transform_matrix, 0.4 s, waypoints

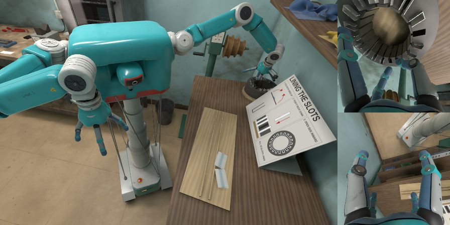R 402 -124 1185, 0 0 -100, 0 100 0, 126, tips 0 -73 123, 72 0 123, 0 72 123, -72 0 123. L 69 825 1023, -31 16 -94, 71 -62 -34, 14, tips 0 14 123, 96 0 108, 0 -14 124, -97 0 108. Base. Camera 767 -35 1605, -66 24 -71, 31 95 3
right matrix: -1.000 0.000 -0.003 0.402 0.000 1.000 -0.003 -0.124 0.003 -0.003 -1.000 1.185; gripper: 0.126; thumb: 0.000 -0.073 0.123; index: 0.072 0.000 0.123; middle: 0.000 0.072 0.123; ring: -0.072 0.000 0.123
left matrix: 0.637 0.706 -0.311 0.069 0.767 -0.622 0.159 0.825 -0.081 -0.340 -0.937 1.023; gripper: 0.014; thumb: 0.000 0.014 0.123; index: 0.096 0.000 0.108; middle: 0.000 -0.014 0.124; ring: -0.097 0.000 0.108
base: 0.000 0.000 0.000

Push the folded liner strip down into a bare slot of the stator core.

right matrix: -1.000 0.000 -0.004 0.401 0.000 1.000 -0.002 -0.124 0.004 -0.002 -1.000 1.185
left matrix: 0.651 0.671 -0.354 0.067 0.758 -0.602 0.252 0.820 -0.044 -0.432 -0.901 1.000; thumb: 0.000 0.014 0.124; ring: -0.096 0.000 0.108
